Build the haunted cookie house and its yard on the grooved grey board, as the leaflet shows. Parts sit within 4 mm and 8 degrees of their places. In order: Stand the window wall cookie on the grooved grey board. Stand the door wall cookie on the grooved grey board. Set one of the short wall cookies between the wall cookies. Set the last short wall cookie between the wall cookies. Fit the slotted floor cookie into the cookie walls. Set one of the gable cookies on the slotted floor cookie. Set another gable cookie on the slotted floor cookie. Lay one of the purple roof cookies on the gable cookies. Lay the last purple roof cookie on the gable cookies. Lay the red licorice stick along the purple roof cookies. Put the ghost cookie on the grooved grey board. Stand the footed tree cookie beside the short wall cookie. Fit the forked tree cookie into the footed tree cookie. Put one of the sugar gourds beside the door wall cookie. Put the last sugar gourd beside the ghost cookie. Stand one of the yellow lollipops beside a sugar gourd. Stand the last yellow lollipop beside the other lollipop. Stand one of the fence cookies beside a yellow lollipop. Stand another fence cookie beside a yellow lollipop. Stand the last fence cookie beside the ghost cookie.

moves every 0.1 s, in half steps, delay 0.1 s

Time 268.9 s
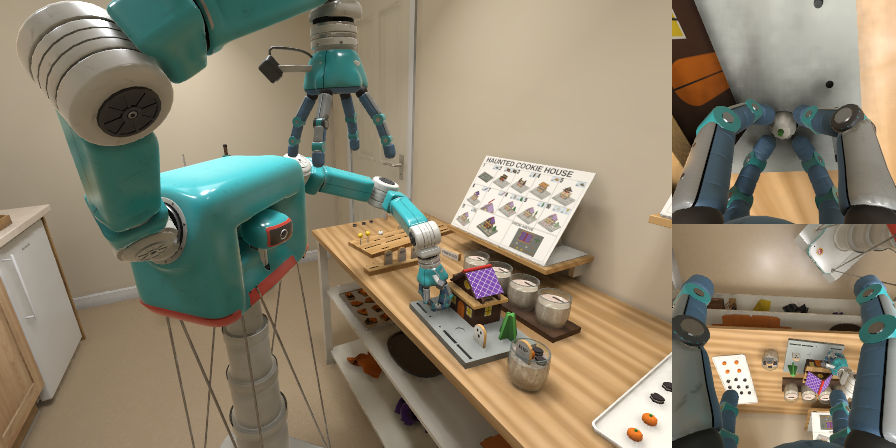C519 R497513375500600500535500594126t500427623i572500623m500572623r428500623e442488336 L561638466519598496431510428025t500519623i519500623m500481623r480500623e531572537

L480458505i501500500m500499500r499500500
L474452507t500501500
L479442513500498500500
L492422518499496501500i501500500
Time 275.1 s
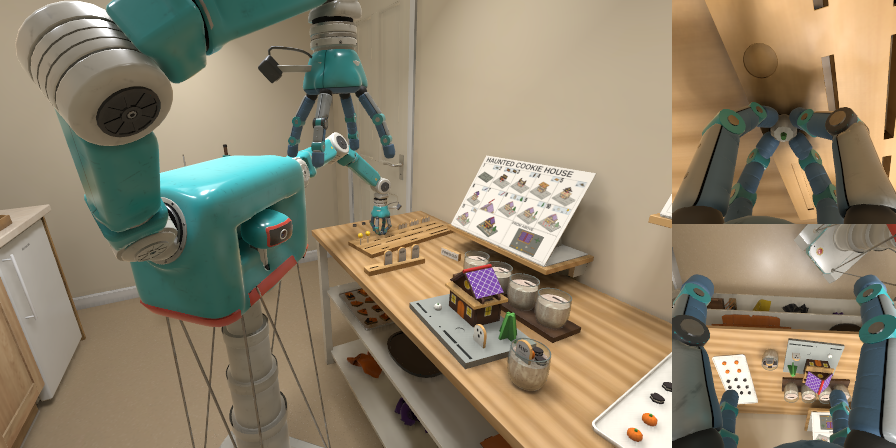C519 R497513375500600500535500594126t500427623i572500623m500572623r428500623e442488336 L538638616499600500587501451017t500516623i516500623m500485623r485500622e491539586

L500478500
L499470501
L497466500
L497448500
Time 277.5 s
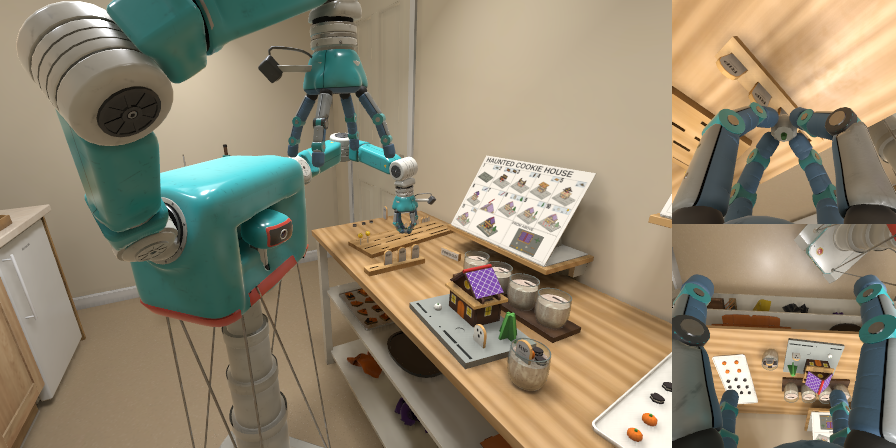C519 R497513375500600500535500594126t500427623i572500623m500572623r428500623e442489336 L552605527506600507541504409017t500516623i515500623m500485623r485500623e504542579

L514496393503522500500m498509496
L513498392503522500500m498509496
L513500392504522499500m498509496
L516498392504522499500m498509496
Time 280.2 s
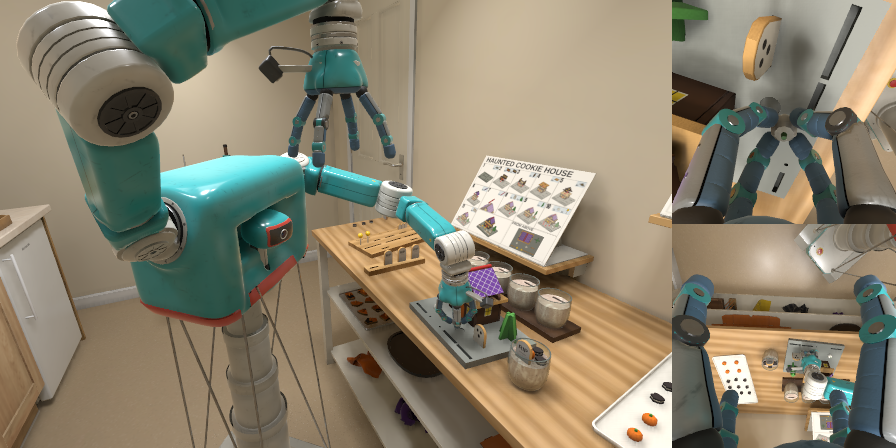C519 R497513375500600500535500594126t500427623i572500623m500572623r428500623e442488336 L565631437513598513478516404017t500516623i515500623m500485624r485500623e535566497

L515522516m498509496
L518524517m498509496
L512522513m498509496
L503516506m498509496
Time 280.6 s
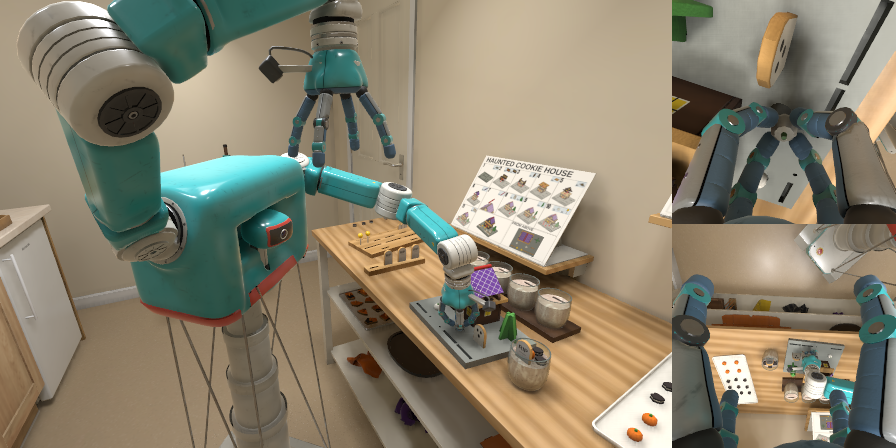C519 R497513375500600500535500594126t500427623i572500623m500572623r428500623e442488336 L569636440513598514478516404017t500516623i515500623m500485624r485500623e534569498

L499506501m498509496
L500500500m498509496
Lm498509496
Lm498509496
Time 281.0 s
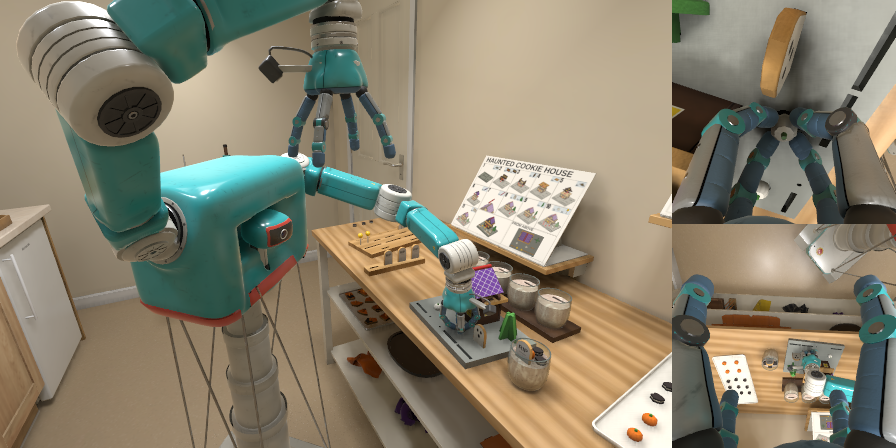C519 R497513375500600500535500594126t500427623i572500623m500572623r428500623e442488336 L569638440513598513478516404017t500516623i515500623m500485624r485500623e534569498

Lm498509496
Lt500497499i496500498m499505498r503500499
Lt500499500i499500500m500501500r501500500
Lt500502500i501500500m500498500r498500500
Lt500503500i503500500m500497500r497500500
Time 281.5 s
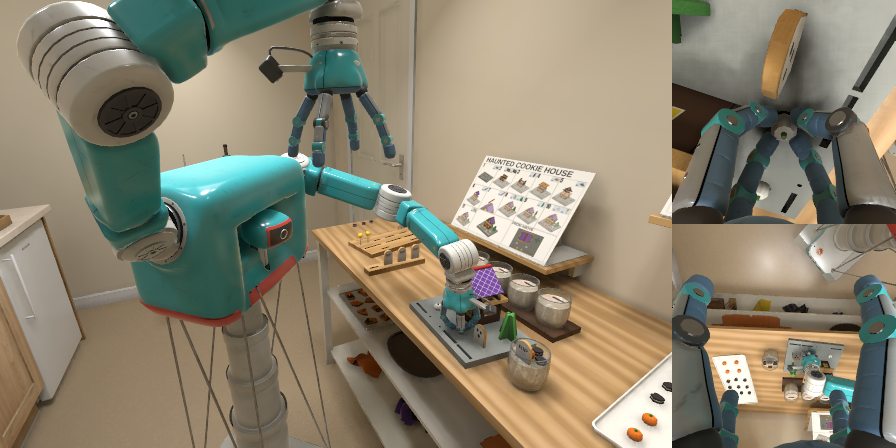C519 R497513375500600500535500594126t500427623i572500623m500572623r428500623e442488336 L569638440513598513478516404019t500516623i517500624m500484624r484500623e534569498

Lt500504500i504500500m500496500r496500500
Lm500497500r497500500
Lt500503500i502500500r499500500
hold
hold
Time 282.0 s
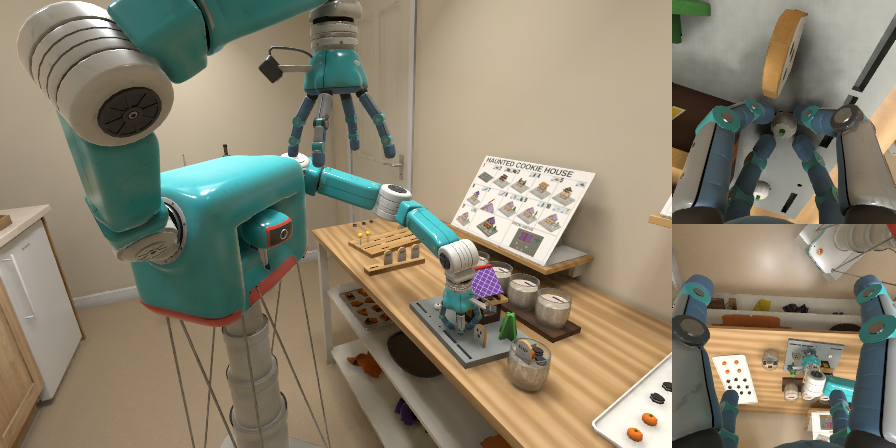C519 R497513375500600500535500594126t500427623i572500623m500572623r428500623e442488336 L569638440513598513478516404027t500521623i520500623m500480624r481500623e534569498

hold
L496488498t500501500
L491472492
L485458486m500498500r499500500
L481454482t500499500m500499499
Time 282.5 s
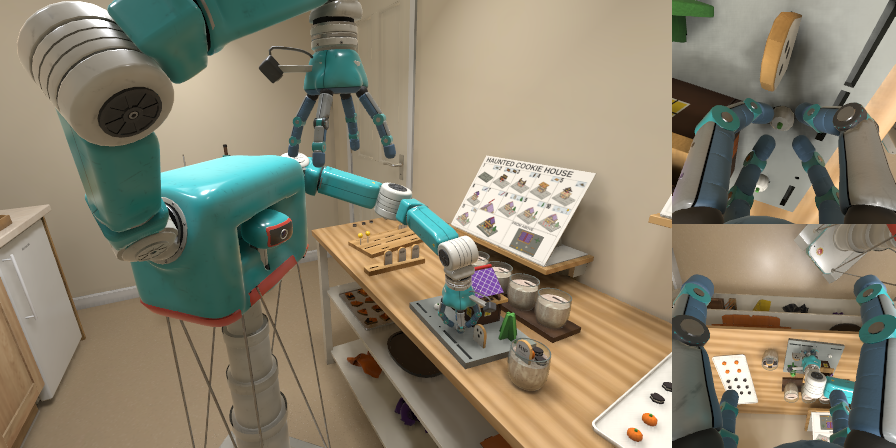C519 R497513375500600500535500594126t500427623i572500623m500572623r428500623e442488336 L568633439513598513478516404028t500522623i520500623m500480624r481500623e535567498

L481442490
L485422508
L488418538e516470548
L482428567499500501500
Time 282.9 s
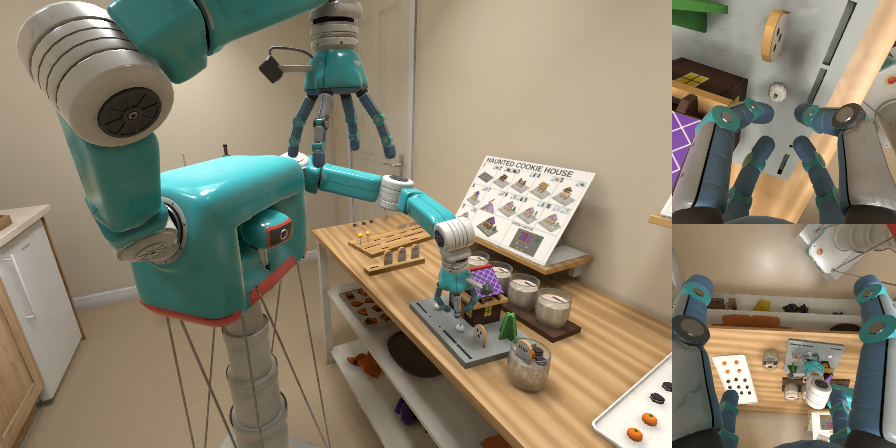C519 R497513374500600500535500594126t500427623i572500623m500572623r428500623e442488336 L564618440514598513478516404027t500520623i520500623m500479623r480500623e537561503

L475452589497500503500
L472474600498500504500
L469492606498500504500
L469498609
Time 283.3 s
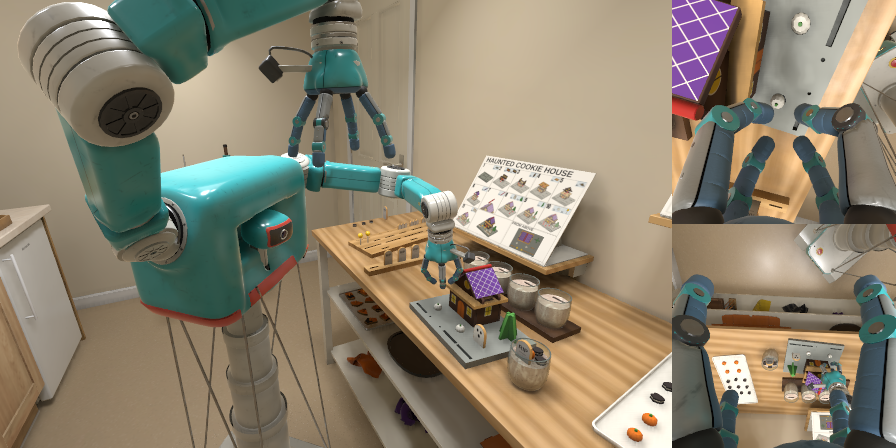C519 R497513375500600500534500594126t500427623i572500623m500572623r428500623e442488336 L559612461511599511477514404027t500520623i520500623m500479623r480500623e537558526

L470498607497500503500
L470498607
L469498606497500503500
L470498607
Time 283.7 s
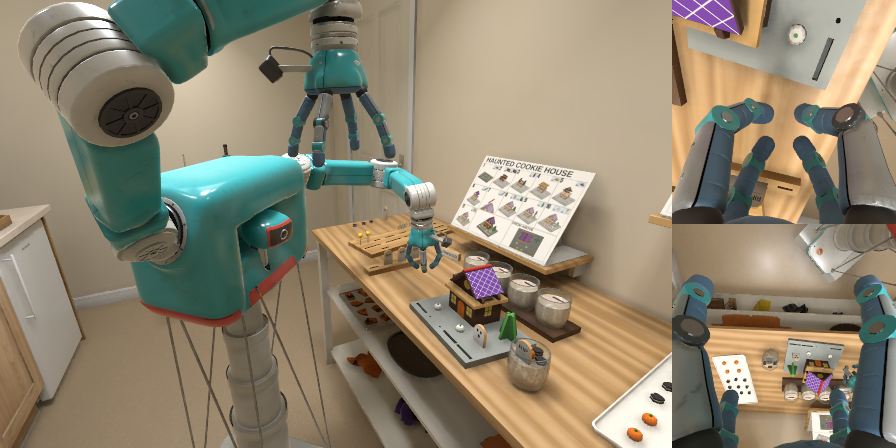C519 R497513375500600500534500594126t500427623i572500623m500572623r428500623e442488336 L552612484510599509477511403027t500520623i520500623m500479623r480500623e530555550

L470498607498502504500
L470498607
L470498607497500503500
L470496607497500503500
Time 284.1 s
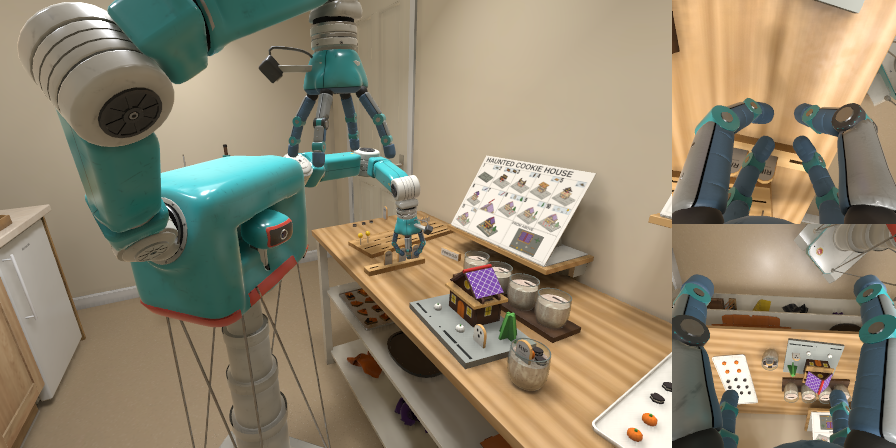C519 R497513375500600500535500594126t500427623i572500623m500572623r428500623e442488336 L546613507508599507476509403027t500520623i520500623m500479623r480500623e516547570

L470498607
L470498607500500503500
L470498607498500504500
L469498606497500503500
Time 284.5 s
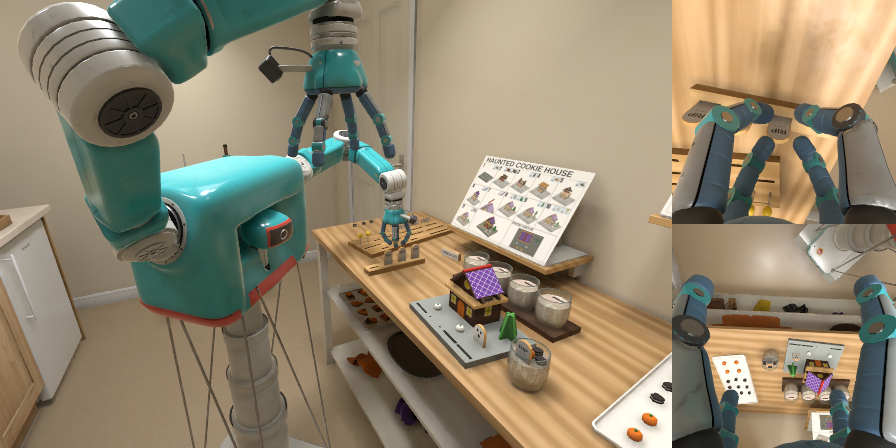C519 R497513375500600500535500594126t500427623i572500623m500572623r428500623e442488336 L539613530505600506476507403027t500520623i520500623m500479623r480500623e497531582

L469498609497502503500
L470496607
L472498606497500503500
L471498609
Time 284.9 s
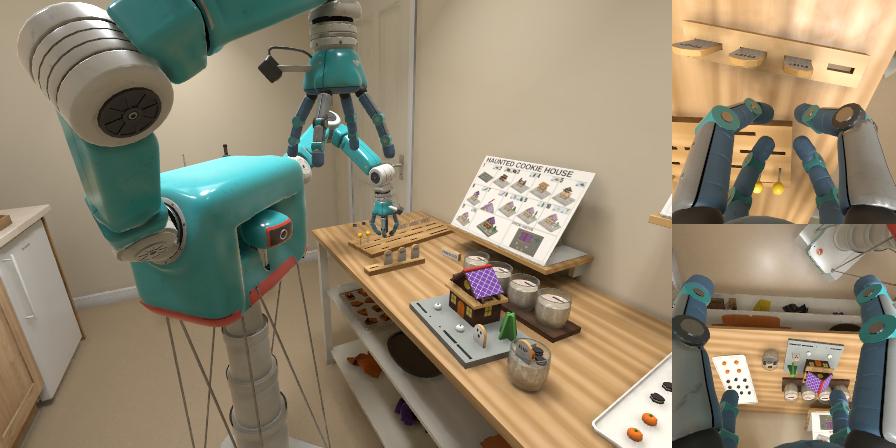C519 R497513375500600500534500594126t500427623i572500623m500572623r428500623e442488336 L533613553504600503476504403027t500520623i520500623m500479623r480500623e482515582

L471498609498500504500
L470498607e465474497
L470500607497502503500
L470504607497502503500
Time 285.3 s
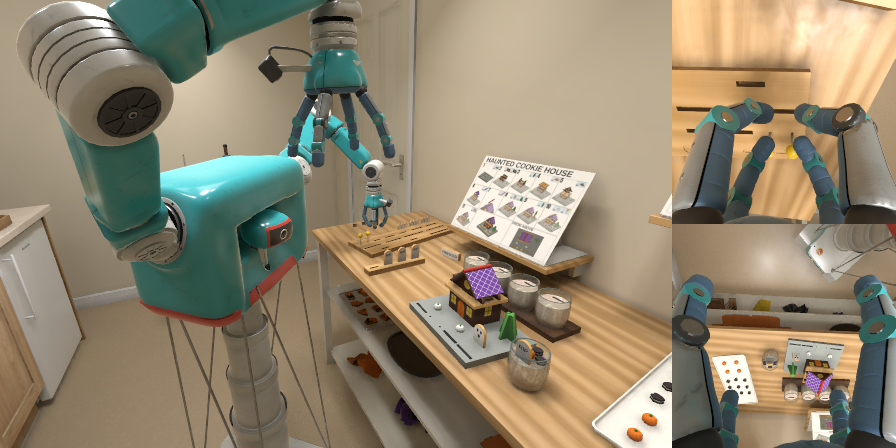C519 R497513375500600500534500594126t500427623i572500623m500572623r428500623e442488336 L526613576502600501476501403027t500520623i520500623m500479623r480500623e474508581

L474522596
L479548575499502501500
L486560550
L493554525
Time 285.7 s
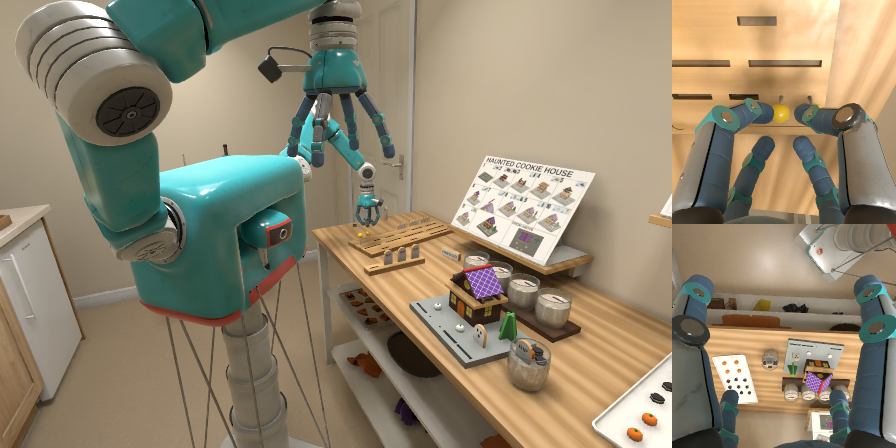C519 R497513375500600500535500594126t500427623i572500623m500572623r428500623e442488336 L522621593500600499475500403027t500520623i520500623m500479623r480500623e476512583

L497534505501500501500
hold
L500500500
hold
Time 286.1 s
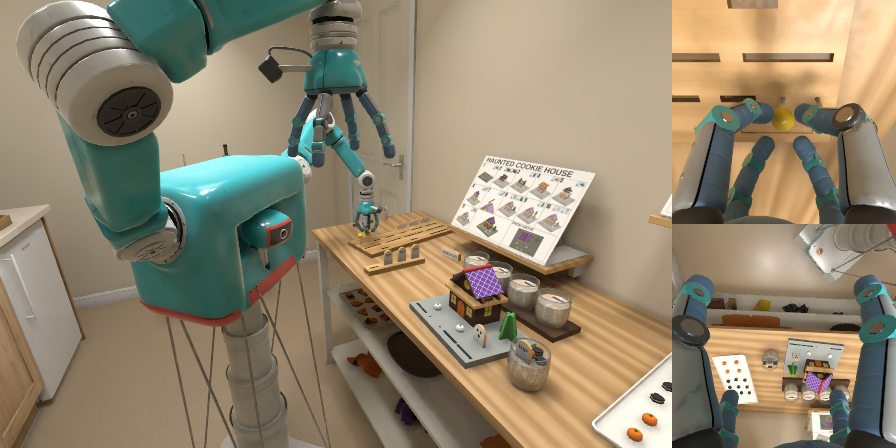C519 R497513375500600500535500594126t500427623i572500623m500572623r428500623e442488336 L521626594500600500475500403027t500520623i520500623m500479623r480500623e479515584

hold
L500506500
L500514500
L500516500
L500512500
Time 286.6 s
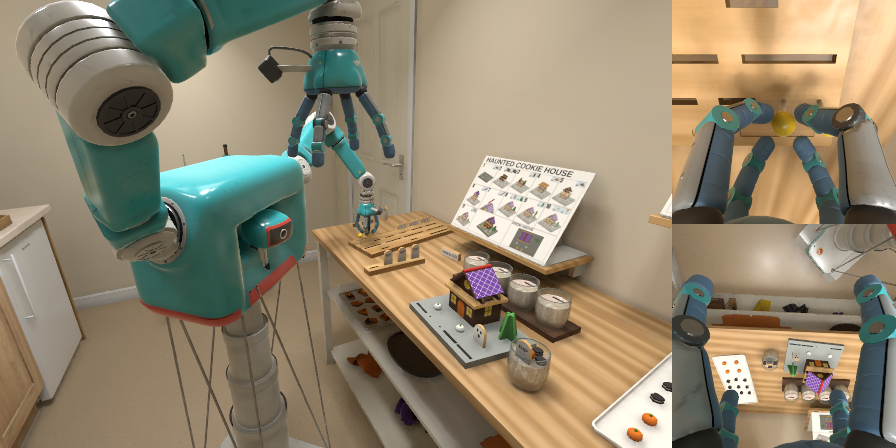C519 R497513375500600500535500594126t500427623i572500623m500572623r428500623e442488336 L521629594500600500475500403027t500520623i520500623m500479623r480500623e480517584

hold
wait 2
Lt500495500i494500500m500505500r504500500
hold
Lt500495500i494500499m500505500r504500500
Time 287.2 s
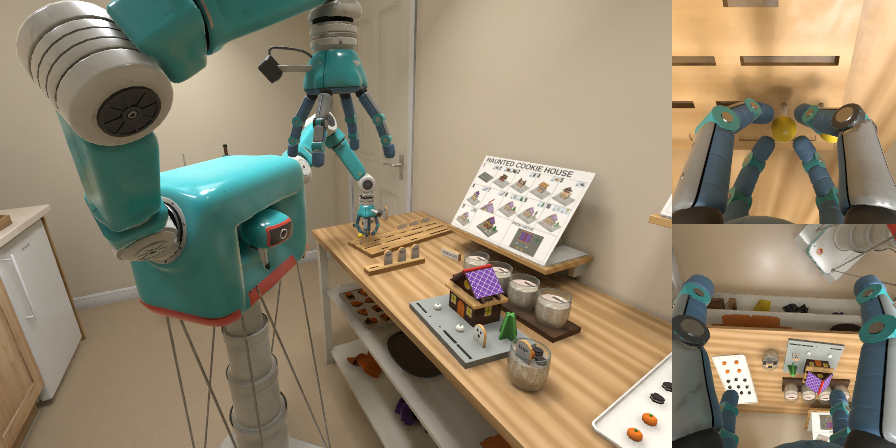C519 R497513375500600500535500594126t500427623i572500623m500572623r428500623e442488336 L522630594500600500475500403023t500518623i518500624m500481623r481500623e480517584

Lt500495500i494500499m500505500r505500500
Lt500499500i499500500m500501500r503500500
Lt500497498i494500497m500505497r505500497
Lt500496497i492500496m500508496r507500496
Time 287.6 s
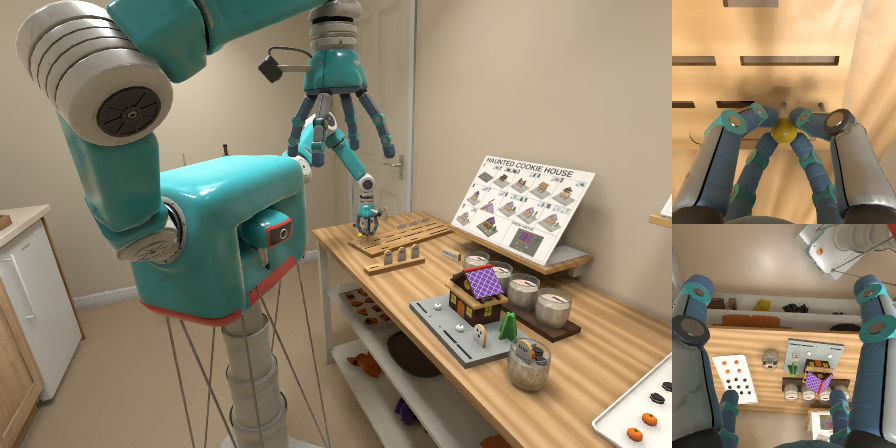C519 R497513375500600500535500594126t500427623i572500623m500572623r428500623e442488336 L522630594500600500475500403018t500515623i515500624m500484623r484500623e480517584

hold
L499492501i493500497m500506497r506500497
L499482501
L500472500
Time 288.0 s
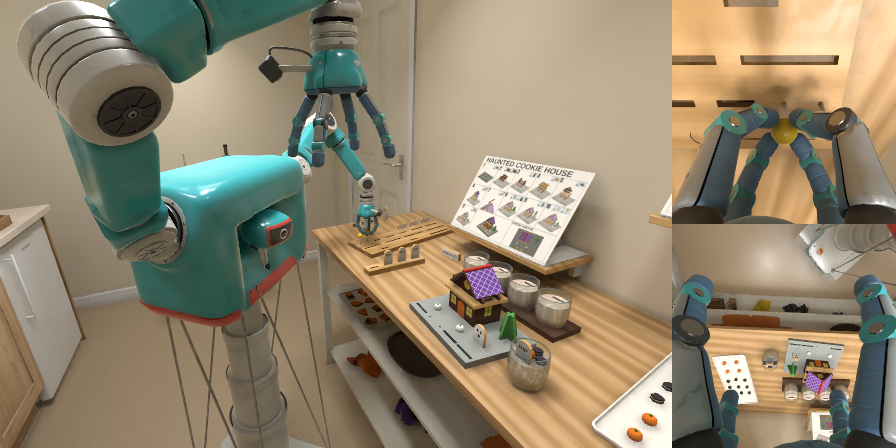C519 R497513375500600500535500594126t500427623i572500623m500572623r428500623e442488336 L521628594500600500475500403017t500515623i514500623m500484623r484500623e480516584

L500468500
L499454499
L497432497
L501414483499504501500
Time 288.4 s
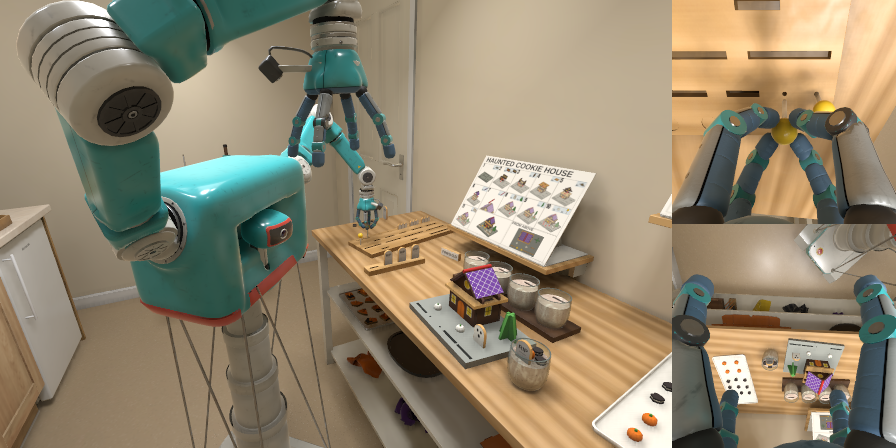C519 R497513375500600500535500594126t500427623i572500623m500572623r428500623e442488336 L522618594500600500475500403017t500515623i514500623m500484623r484500622e475510582

L508408461499508501500
L515422436500514500500
L520448412500518500500e485486492
L523472396500522500500
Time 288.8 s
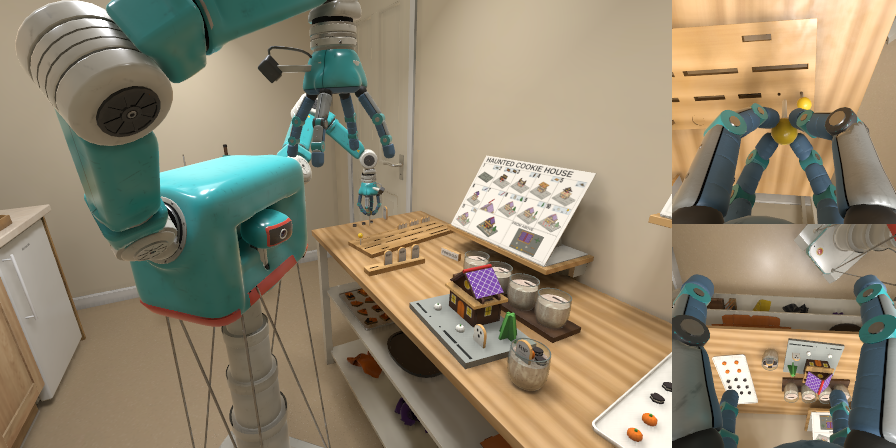C519 R497513375500600500535500594126t500427623i572500623m500572623r428500623e442488336 L525603581500600500466500406017t500515623i514500623m500484623r484500622e469503579

L526490391500524500500
L524498389500524500500
L524498389499524499500
L524498389499524499500
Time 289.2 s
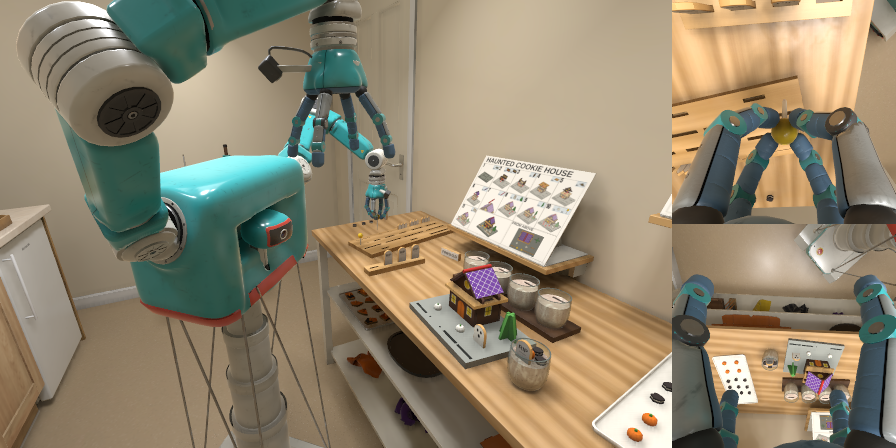C519 R497513375500600500534500594126t500427623i572500623m500572623r428500623e442488336 L530602557500600500450500414017t500515623i514500623m500484623r484500622e475507580

L526498391500524500500
L526498391499524501500
L526498391497524500500
L524496389499524499500
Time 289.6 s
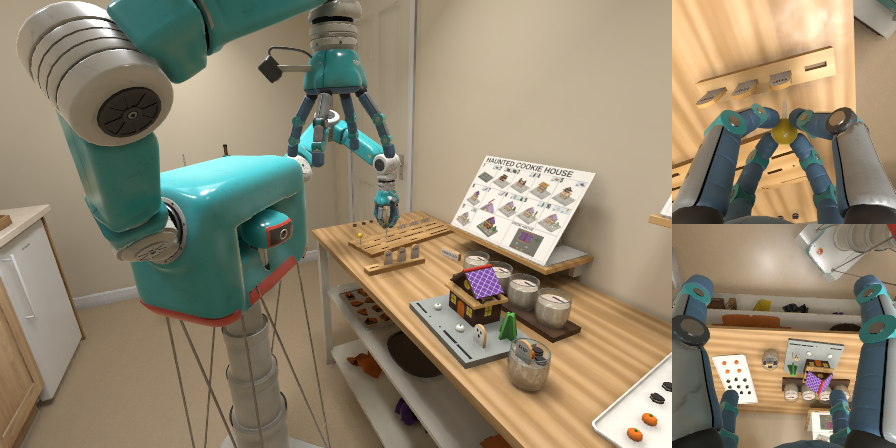C519 R497513375500600500535500594126t500427623i572500623m500572623r428500623e442488336 L536602533499600500435499424017t500515623i514500623m500484623r484500622e490522582

L524496389499524499500
L526498391500524500500e599588457
L524498389500524500500e598574439
L524498389500524500500e592566429
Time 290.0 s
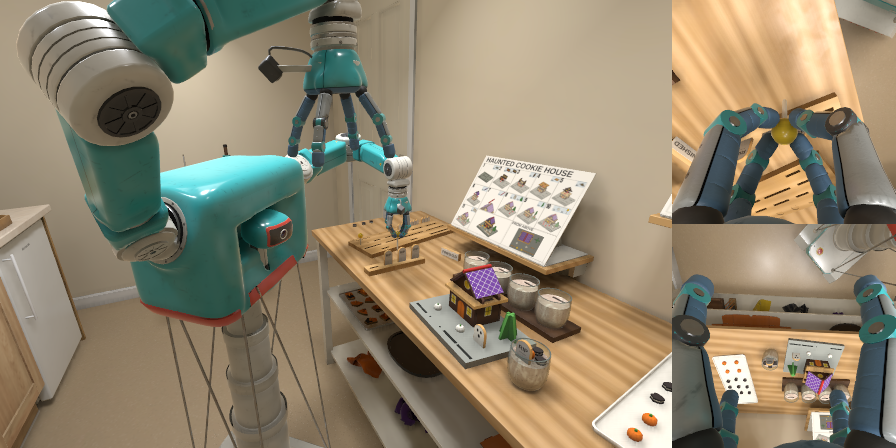C519 R497513375500600500535500594126t500427623i572500623m500572623r428500623e442488336 L542601509500600500422500438017t500515623i514500623m500484623r484500622e511541574

L523498391499522499500
L523496391499524499500
L523496391500524500500
L524500389500524500500
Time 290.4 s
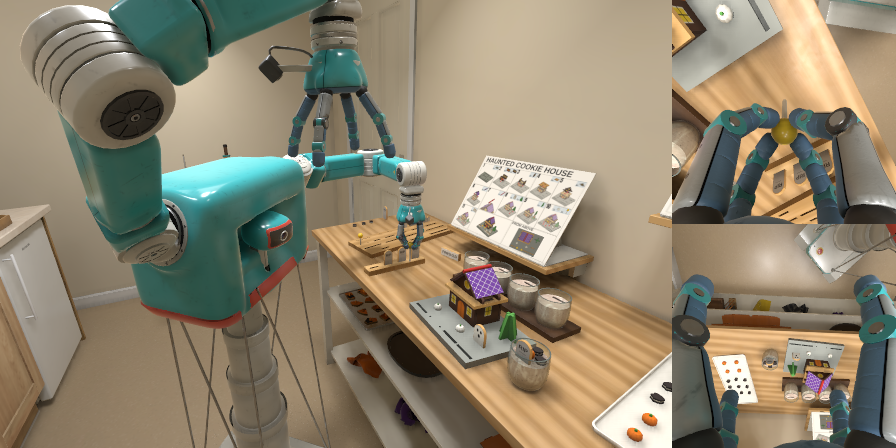C519 R497513375500600500534500594126t500427623i572500623m500572623r428500623e442489336 L548601485500600500412500452017t500515623i514500623m500484623r484500622e527551555

L524504389500524500500
L523518396499522499500
L519540408499520499500
L515566430499516499500
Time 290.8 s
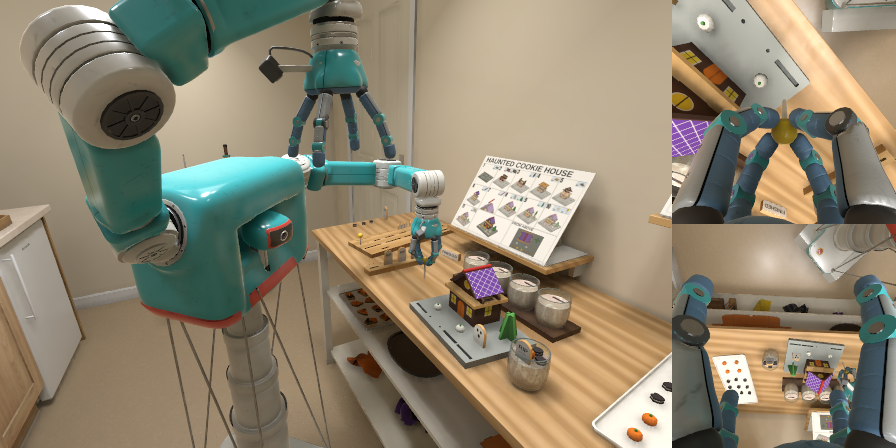C519 R497513375500600500535500594126t500427623i572500623m500572623r428500623e442489336 L553606463500600500405500468017t500515623i514500623m500484623r484500622e536557533

L509588457500510500500
L504586480
L500564494
L497536500
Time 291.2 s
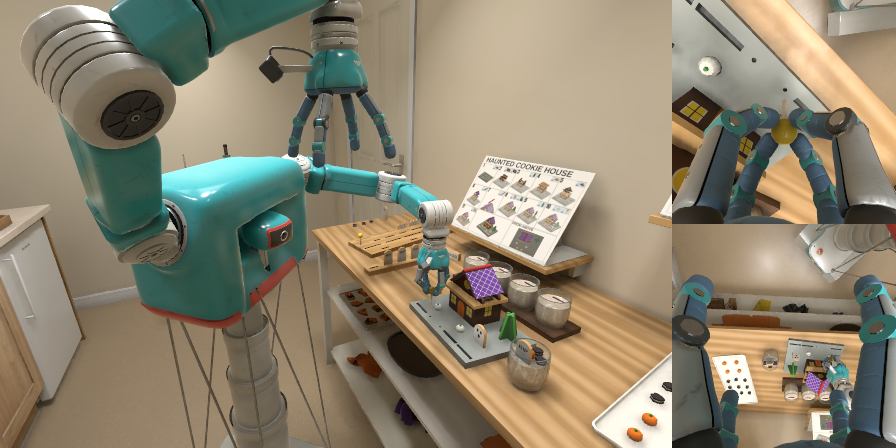C519 R497513375500600500535500594126t500427623i572500623m500572623r428500623e442489336 L554623457500600500404500472017t500515623i514500623m500484623r484500622e536566527

L499514501
hold
hold
hold
L496502501
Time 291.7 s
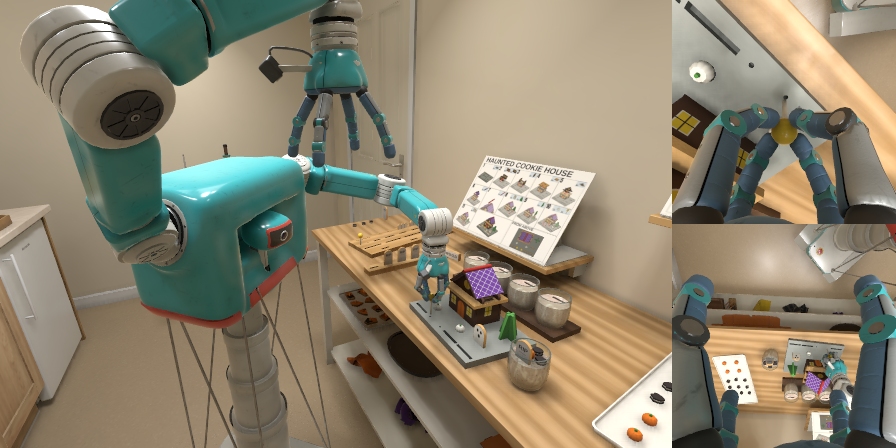C519 R497513375500600500535500594126t500427623i572500623m500572623r428500623e442489336 L554626457500600500404500472017t500515623i514500623m500484623r484500622e536567527

L496508501
L497508500
L497506500
L497502500
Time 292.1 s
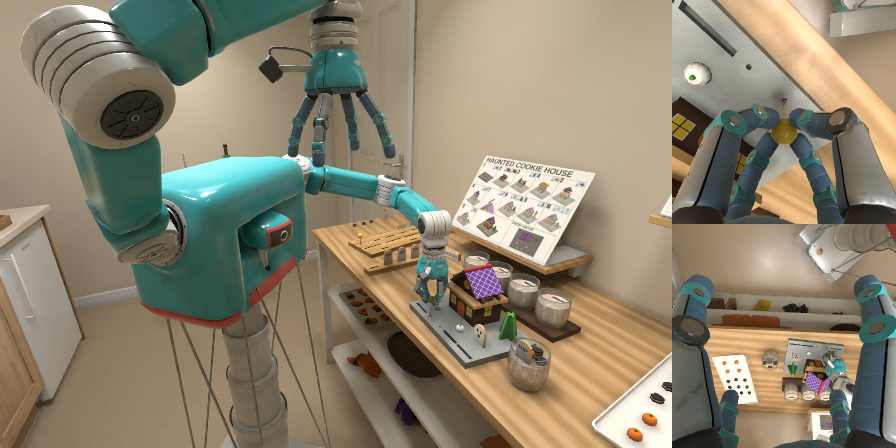C519 R497513375500600500535500594126t500427623i572500623m500572623r428500623e442489336 L554628457500600500404500472017t500515623i514500623m500484623r484500622e535568527

hold
hold
L500502500
L500508500
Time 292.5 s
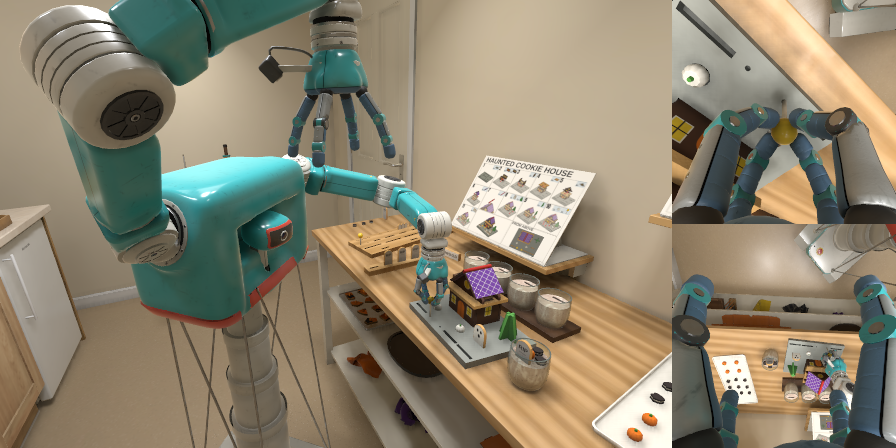C519 R497513375500600500535500594126t500427623i572500623m500572623r428500623e442489336 L554628457500600500404500472017t500515623i514500623m500484623r484500622e535568527

hold
hold
hold
Lt500498499i496500498m500503499r503500499
Lt500499500i499500500m500501500r501500500
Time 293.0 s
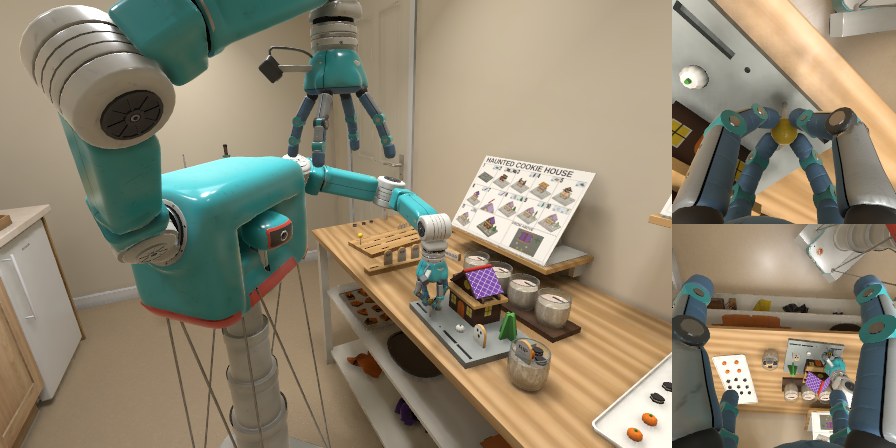C519 R497513375500600500535500594126t500427623i572500623m500572623r428500623e442489336 L554629457500600500404500472017t500515623i514500623m500484623r484500623e535569527

Lt500502500i502500500m500498500r499500500
Lt500503500i503500500m500497500r497500500
Lt500504500i504500500m500496500r496500500
Lt500504500i504500500m500497500r496500500
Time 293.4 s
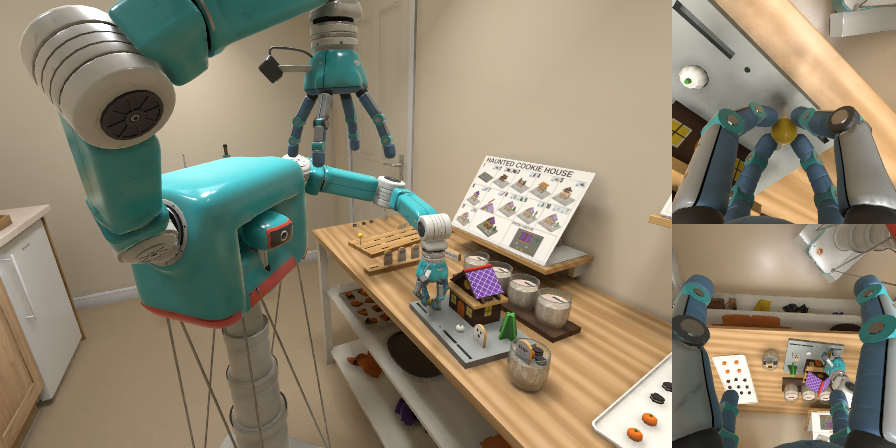C519 R497513375500600500535500594126t500427623i572500623m500572623r428500623e442489336 L554629457500600500404500472023t500518623i517500623m500482623r481500623e535569527

Li505500500m500497500r498500500
Lt500502500i503500500r499500500
Lr499500500
hold
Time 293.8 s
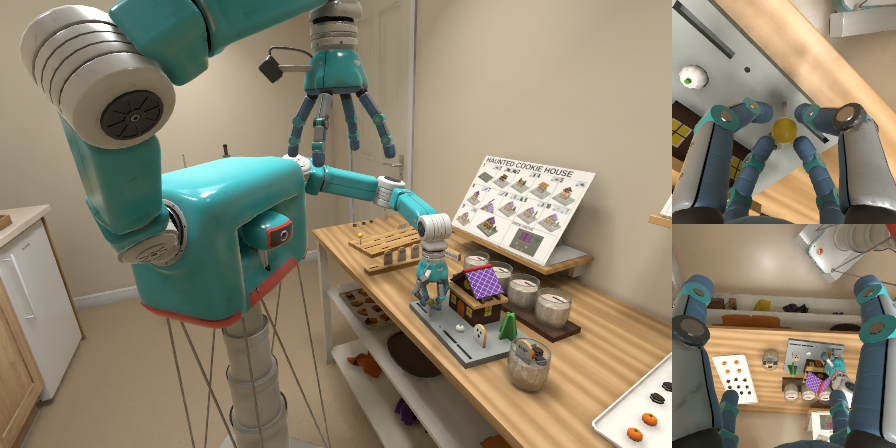C519 R497513375500600500535500594126t500427623i572500623m500572623r428500623e442489336 L554629457500600500404500472029t500521623i521500623m500479623r479500623e535569527

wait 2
L499488501
L499470501
L497448505
L494430511
